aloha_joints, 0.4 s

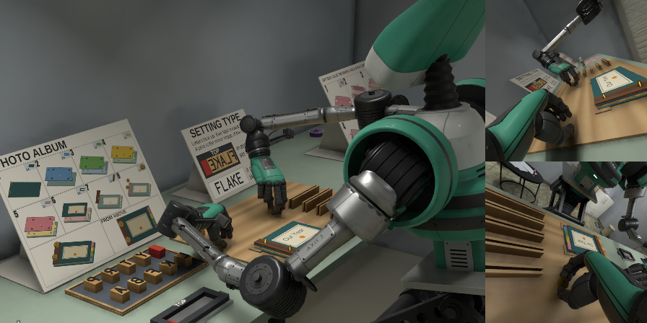R joints 95 21 -100 42 124 -101 -129, 559 -171 803, 1 0 -100, -86 50 -1, 17, tips 15 30 124, 24 63 125, 6 62 125, -10 40 59, -21 40 54. L joints 43 31 -29 82 101 -68 -60, 540 70 805, -4 -51 -86, -25 84 -49, 12, tips 15 -34 124, 21 -61 126, 4 -61 125, -12 -61 122, -28 -64 109. Torso joints 189. Base. Camera -424 1378 1522, 55 -78 -31, -82 -57 0
[0.746, 0.534, -0.509, 1.433, 1.759, -1.193, -1.048, 0.13, 0.015, -0.034, 0.124, 0.021, -0.061, 0.126, 0.004, -0.061, 0.125, -0.012, -0.061, 0.122, -0.028, -0.064, 0.109, 1.659, 0.364, -1.748, 0.735, 2.158, -1.762, -2.250, 0.18, 0.015, 0.030, 0.124, 0.024, 0.063, 0.125, 0.006, 0.062, 0.125, -0.010, 0.040, 0.059, -0.021, 0.040, 0.054, 0.189, 0.000, 0.000, 0.000]

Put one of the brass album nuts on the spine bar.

[0.742, 0.529, -0.512, 1.416, 1.757, -1.193, -1.062, 0.33, 0.011, -0.014, 0.126, 0.021, -0.061, 0.126, 0.004, -0.061, 0.126, -0.012, -0.061, 0.122, -0.028, -0.064, 0.109, 1.696, 0.385, -1.746, 0.918, 2.138, -1.782, -2.249, 0.03, 0.016, 0.038, 0.122, 0.023, 0.058, 0.124, 0.005, 0.057, 0.123, -0.010, 0.041, 0.057, -0.021, 0.040, 0.052, 0.188, 0.000, 0.000, 0.000]
